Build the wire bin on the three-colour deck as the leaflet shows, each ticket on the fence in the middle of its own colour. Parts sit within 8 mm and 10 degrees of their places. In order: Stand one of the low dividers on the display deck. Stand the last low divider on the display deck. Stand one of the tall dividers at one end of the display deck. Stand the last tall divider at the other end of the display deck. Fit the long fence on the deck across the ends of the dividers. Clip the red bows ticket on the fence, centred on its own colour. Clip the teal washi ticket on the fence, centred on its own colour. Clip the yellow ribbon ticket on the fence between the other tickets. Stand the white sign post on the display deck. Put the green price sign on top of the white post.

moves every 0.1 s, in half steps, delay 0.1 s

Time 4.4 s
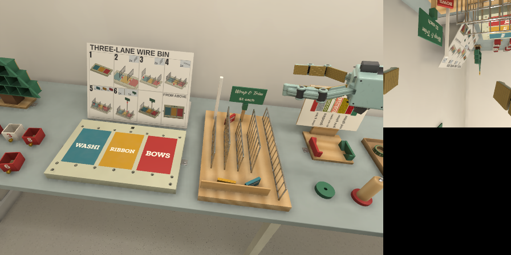C543 R578584401415521548449490414176e650448355

hold
R502500500
R504500502 B500500501
R506500503 B500500503
R508500503500502500500 B500500504
R510500505 B500500505
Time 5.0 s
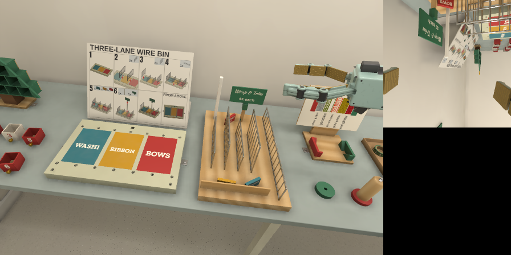C543 R578584401415521547450490414176e650448355

R514498505500504500500 B500500506
R517500507 B500500507
R519500506500504500500 B500500509
R521500510500504500500 B500500510
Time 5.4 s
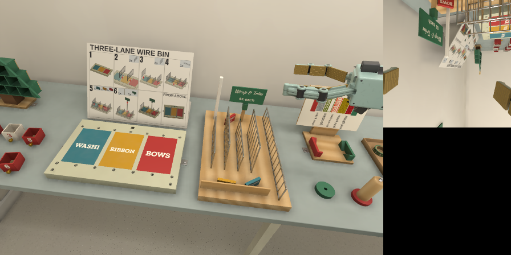C543 R578584401415521548449490414176e650448355

R523500508500504500500 B500500511
R529500510500506500500 B500500512
R529500512500506500500 B500500513
R531500511500506500500 B500500514
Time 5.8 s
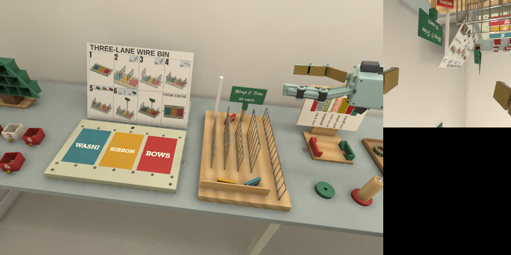C543 R578584401415521548449490414176e650448355

R533500513500506500500 B500500515
R535500513500506500500 B500500516
R537500513500506500500 B500500517
R541500515500508500500 B500500518
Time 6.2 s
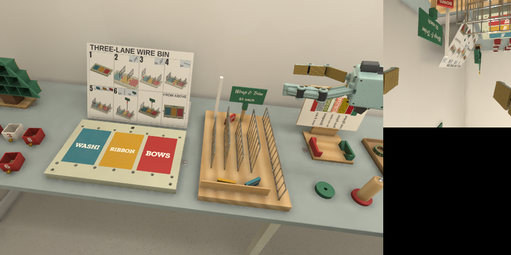C543 R578584401415521548450489414176e650448355

R542500517500508500500 B500500519
R542500517500508500500 B500500520
R544500516500508500500 B500500521
R548500516500510500500 B500500521
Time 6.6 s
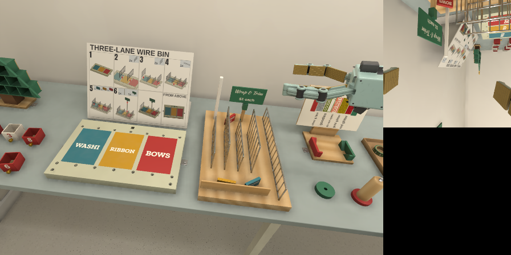C543 R578584401414521547450489414176e649448355

R548500518500510498500 B500500521
R550500518500510498500 B500500522
R550500518500508500500 B500500523
R552500520500510500500 B500500524
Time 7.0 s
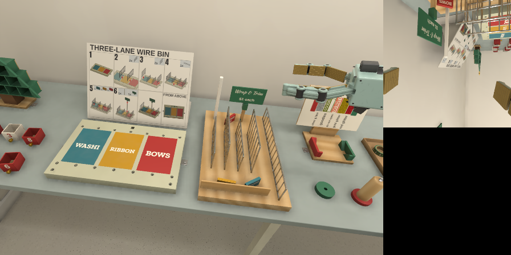C543 R577584401415521548450490414176e649448355

R552500520500510500500 B500500524
R552500518500510500500 B500500524
R554502521500510500500 B500500524
R554500519500510500500 B500500524
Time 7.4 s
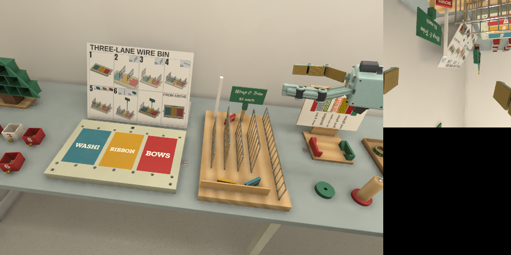C543 R577584401414521547450489414176e649448355

R554498519500510500500 B500500525
R554500519500510500500 B500500525
R554500521500510500500 B500500525
R556500521500510500500 B500500525
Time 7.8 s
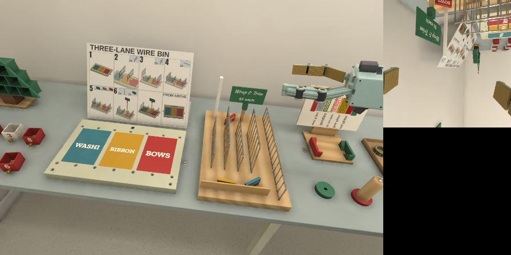C543 R577584400414521547450489414176e649448355

R554500519500510500500 B500500525
R554500519500510498500 B500500524
R554500519500512498500 B500500524
R552500518500510500500 B500500524
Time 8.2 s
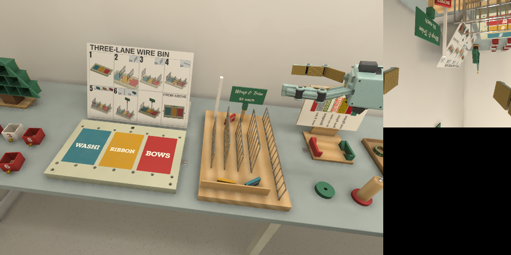C543 R576584400414521546451489414176e649448354

R552502520500510500500 B500500524
R552500522500510500500 B500500523
R550498518500510500500 B500500523
R548500518500510500500 B500500522
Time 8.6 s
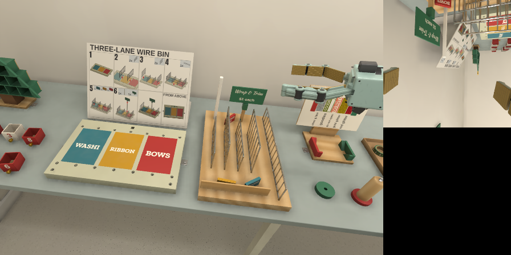C543 R576584400414521546451489414176e648448354

R546500518500510500500 B500500522
R546500518500508500500 B500500521
R544500516500508500500 B500500520
R544500516500508500500 B500500520
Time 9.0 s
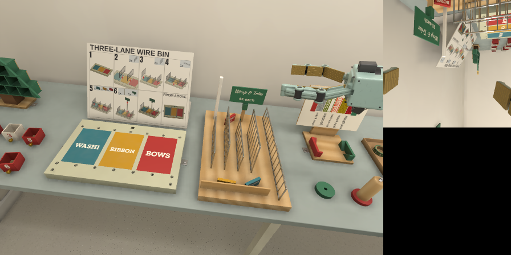C543 R576584400414521546451489414176e648448354

R541500515500508500500 B500500519
R540500517500508500500 B500500518
R537500515500508500500 B500500517
R535500513500506498500 B500500516
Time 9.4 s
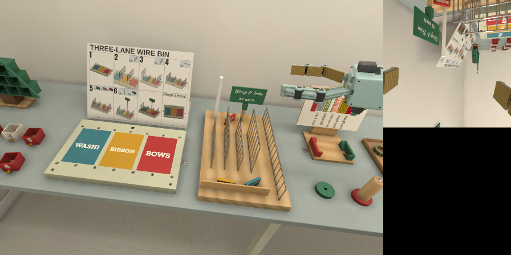C543 R576584400414521546451489414176e648448354

R533500511500506498500 B500500515
R531500511500506500500 B500500514
R527500512500506500500 B500500513
R525500512500506500500 B500500512
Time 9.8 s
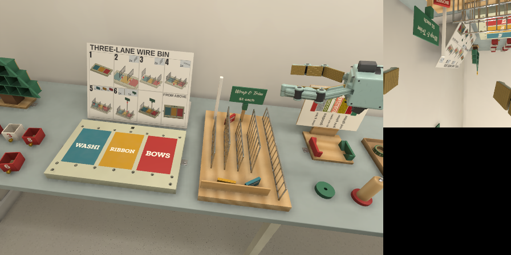C543 R575584400414521546451489413176e648448354

R523500508 B500500511
R521502508500504500500 B500500510
R519500506 B500500509
R517500507500504500500 B500500508
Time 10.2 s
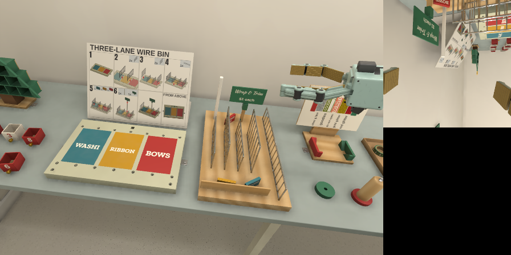C543 R575584400414521546451489413176e647448354

R515500507 B500500506
R508500503 B500500505
R506500503500502500500 B500500504
R504500502
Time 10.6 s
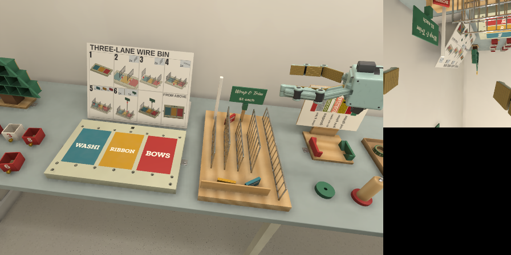C543 R575584400414521546451489413176e647448354

hold
R502500500
hold
hold
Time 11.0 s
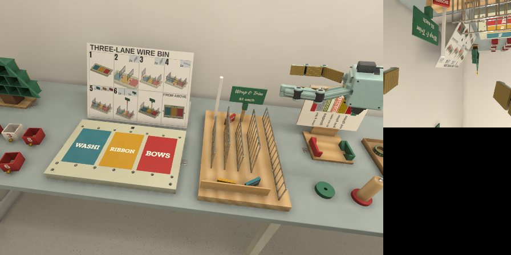C543 R575584400414521546451489414176e647448354

R500500500500500500460
R496502498500496496460
R492502497501492490460
R488502497503490484460
R484504495504488480460
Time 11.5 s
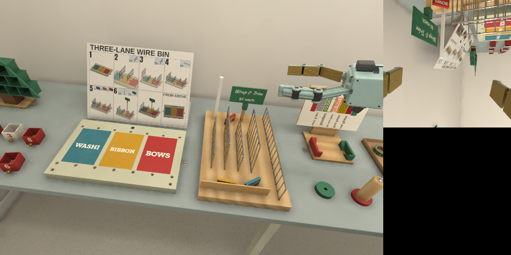C543 R574584399413524544453491412159e646447352

R479506494508486473460
R477508494509486467460
R477506492509486465460
R477506492509488465460
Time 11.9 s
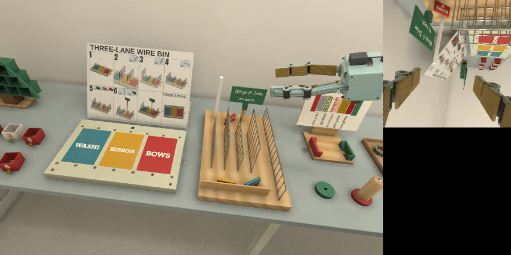C543 R570586398414537537462505407101e641439343

R477506492509488465460
R477506494509488465460
R480506496507490465460
R479506492507490465472
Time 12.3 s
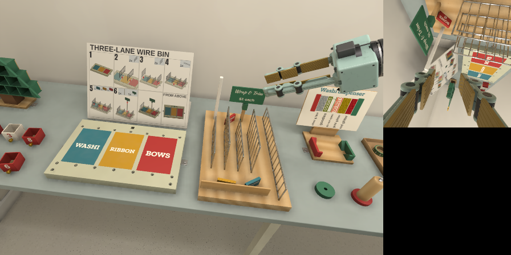C543 R565587397422554532475520405043e632430329

R477504492509488465500
R477506494509488465500
R479506494507488465500
R479506494507488465500
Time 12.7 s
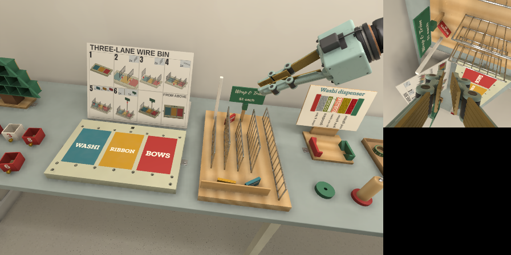C543 R560589395435570529490530405015e624424317

R479506494505488465500
R477506494505486467500
R481504494506488471500
R483504493504490476500
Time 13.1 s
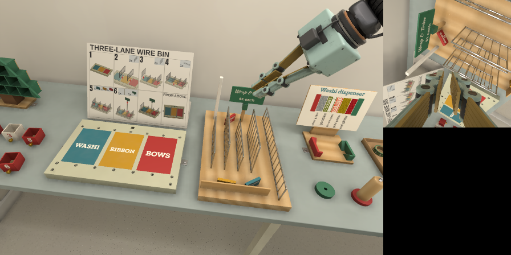C543 R555590394452583527508535407015e616421309

R486504495504490478500
R486504499502490480500
R488502495502490482500
R488504497503490484500
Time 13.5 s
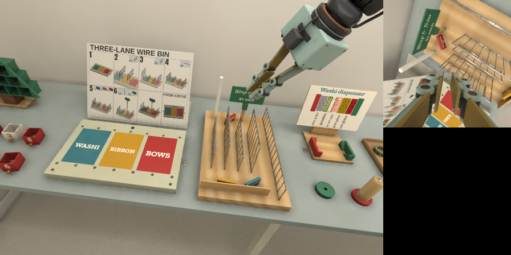C543 R552591393464590526522535409015e611421306

R490504497501492484500
R490504495501492484500
R488504495503490484500
R486506495502488482500
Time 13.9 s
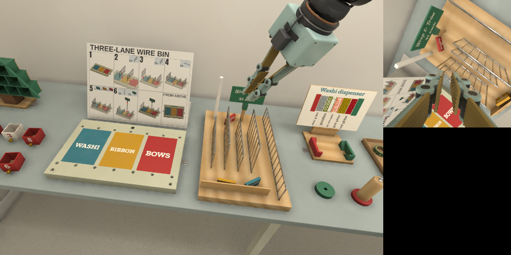C543 R549591392474593525532533411015e606421304

R484506497502486480500
R482504496502484478500
R479506494502480474500
R475508494502478472500
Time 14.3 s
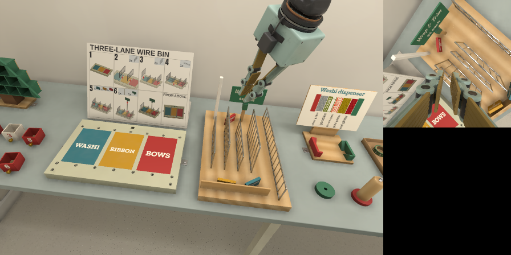C543 R546592391485596525546529416015e600423304

R475508494502476474500
R475508494502474476500
R473510494502472476500
R471510492502472478500
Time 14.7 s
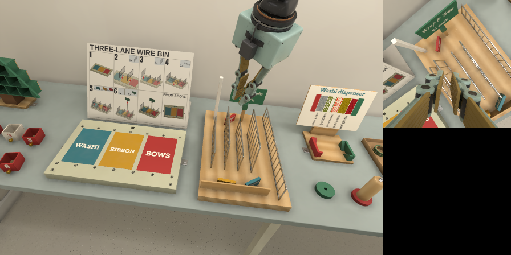C543 R540594390499597525566519427015e590426305

R471512492502470480500
R475512492502470482500
R473514492505468484500
R473514492505468488500
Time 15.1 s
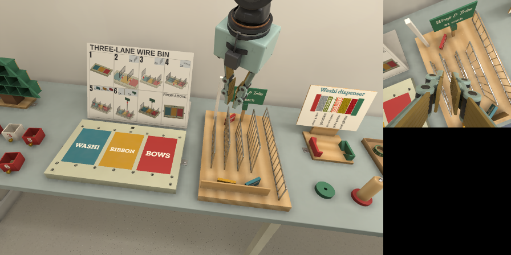C543 R534596388509596527583508444015e581429306

R471516492505466490500
R475520494505466490500
R477524494507466491500
R482528496508468495500
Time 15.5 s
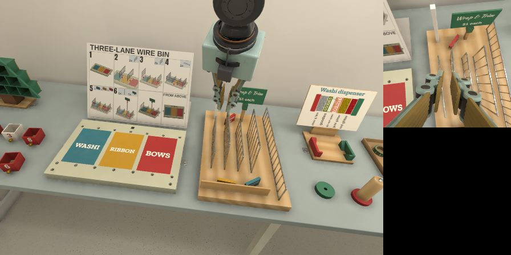C543 R529600386511594533594501467015e575431305

R486528495510470497500
R492526499508478499500
R498524498504490502500
R500516500
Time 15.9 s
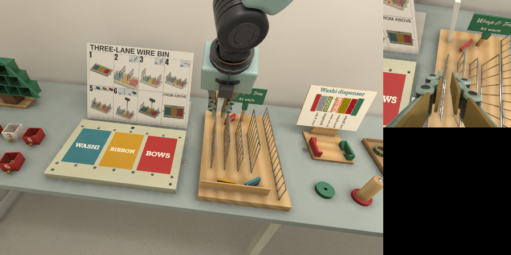C543 R525606386506591541599499488015e571433305

R500506500500500502500
hold
hold
R500502500
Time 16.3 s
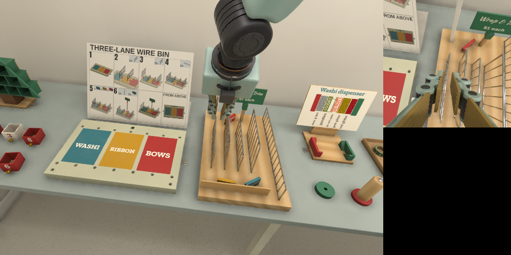C543 R525608386505591542599500489015e571434306

R500508500
R500520500
R500538500
R500554502
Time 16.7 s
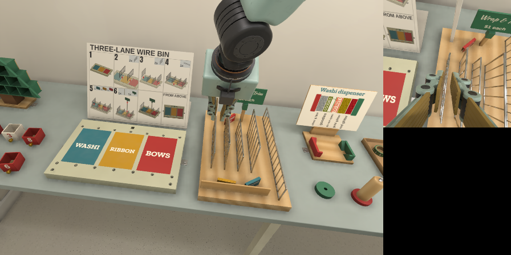C543 R525610386505591542599500489016e569435307

R498564502
R498566500
R500556500
R500544500
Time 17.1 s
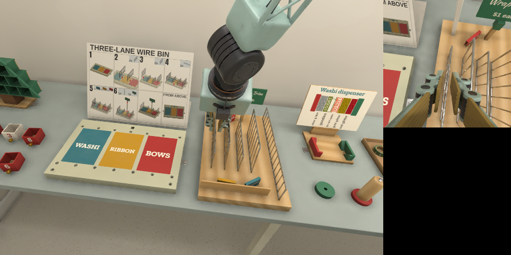C543 R525624386505591542599500489015e562442314

R500530500
R498520500
R500510500
hold
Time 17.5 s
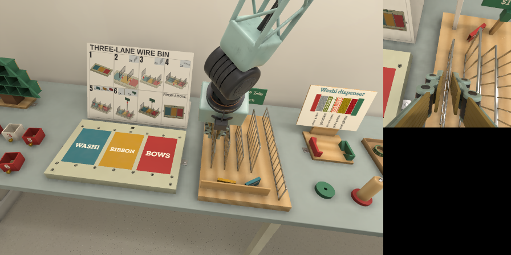C543 R525631386505591542599500489015e558447318

hold
R500500500500500500484
R500500500
hold
hold
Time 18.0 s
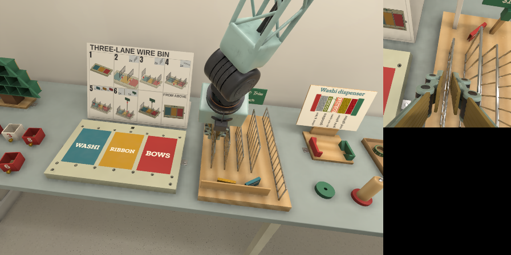C543 R525632386505591542599500489015e557447318

hold
hold
hold
hold
R500488500
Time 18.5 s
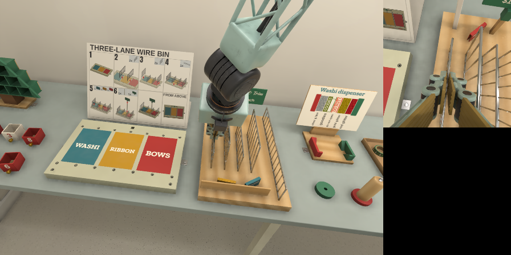C543 R525632386505591542599500489002e557447318

R500472500
R500450500
R498436500
R484432499
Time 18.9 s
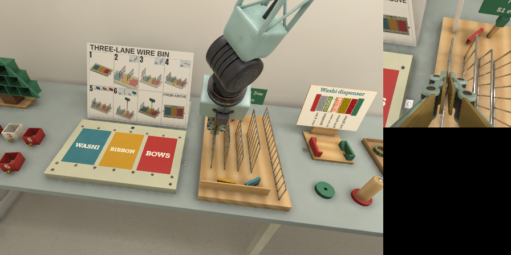C543 R525624386504591542599500489002e561444315

R464440499
R434462498
R407482498
R396496499
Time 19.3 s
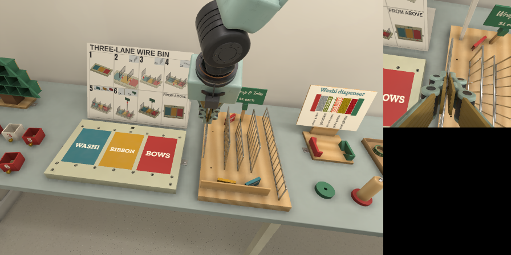C543 R515613385505591541599500489002e564438308

R394498499
R394498499
R396498499
R396498499
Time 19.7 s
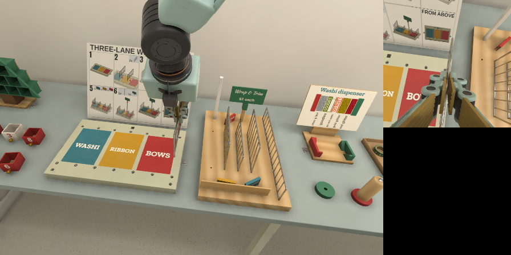C543 R491613385506591541599498488002e551445306

R394498499
R396498501
R396498499
R396498499
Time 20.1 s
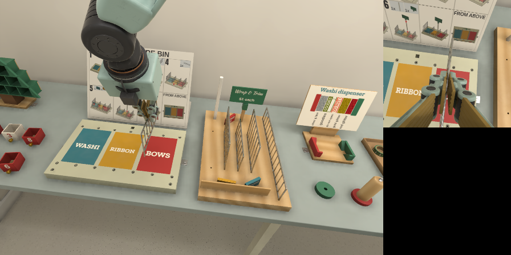C543 R468612384507591541599498488002e539454305

R394498499
R396498499
R398500499
R410504500
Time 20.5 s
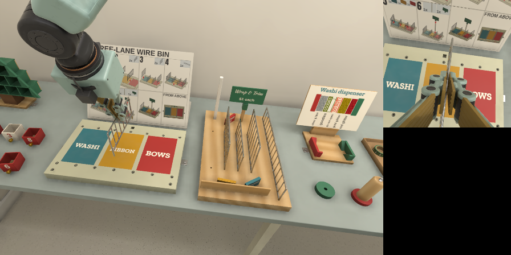C543 R445612383507591541599498488002e527465304

R426510500
R448524500
R468538501
R486540501
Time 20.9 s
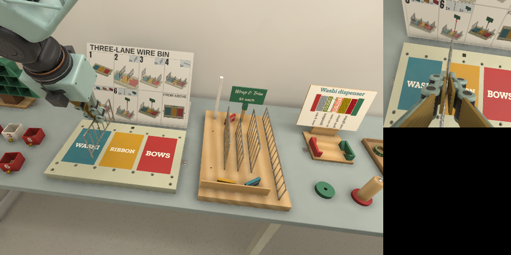C543 R430615383506591541599499488002e517476304

R498532500
R502516502
hold
hold
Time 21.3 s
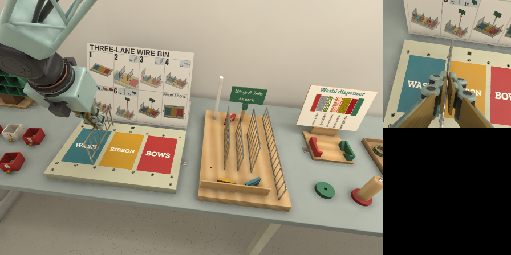C543 R429621383505591542599500489002e514480305

hold
R500514500
R500526500
R500530500
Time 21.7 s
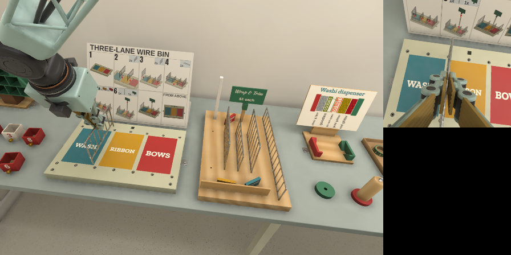C543 R430623383505591542599500489002e514480305

R502524498
R500522500
R500522500
R500520500
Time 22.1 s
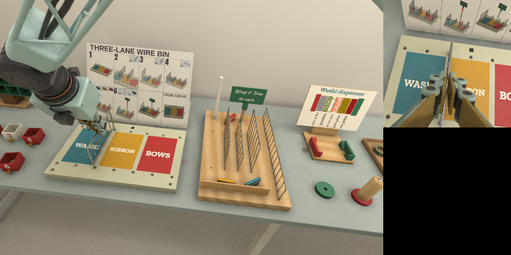C543 R430629383505591542599500489002e513483306

R500518500
R500512500
hold
hold
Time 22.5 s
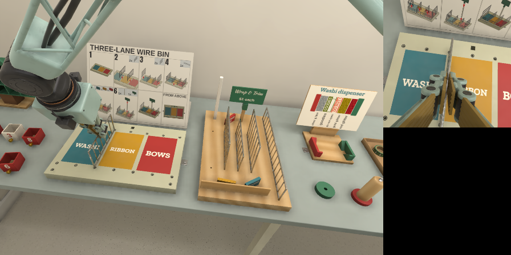C543 R430632383505591542599500489002e511485306

hold
hold
R500502500500500500512
hold
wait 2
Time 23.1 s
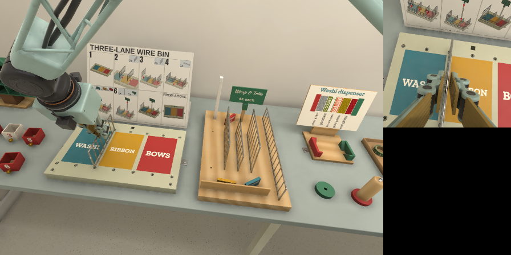C543 R430632383505591542599500489017e511485306

hold
hold
hold
hold
R500486500
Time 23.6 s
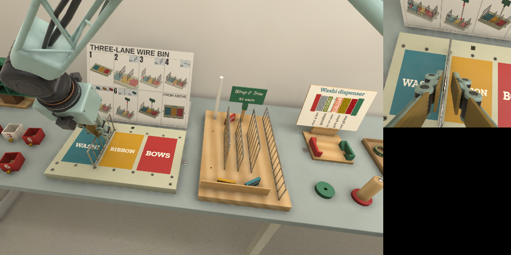C543 R430632383505591542599500489018e511485306

R500470500
R502442500
R508424501500500500497
R536426501500500500497
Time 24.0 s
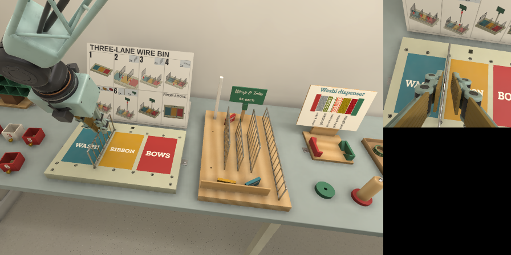C543 R430623383504591542599500489018e514481305

R566442500500500500497
R590464500
R602480499
R606490501
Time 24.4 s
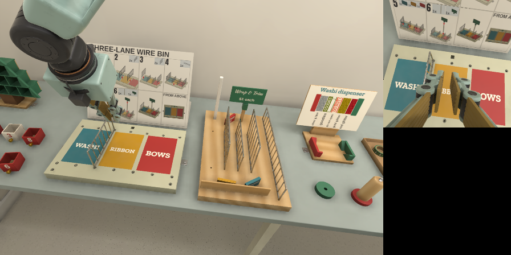C543 R445612383503590543599502490015e525467303

R608490501
R608488501
R606490499
R606490499
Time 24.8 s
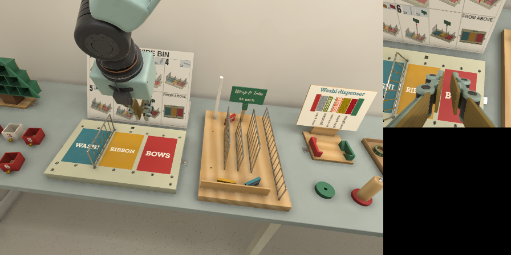C543 R469610383502590543600502490015e539453303

R608490501
R608490501
R608490501
R608490501
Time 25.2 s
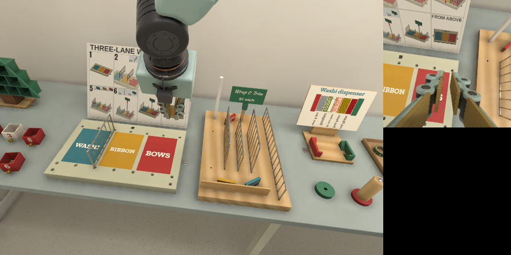C543 R492607383502590543600502490015e552443303

R608490501
R606490501
R606490501
R606490501
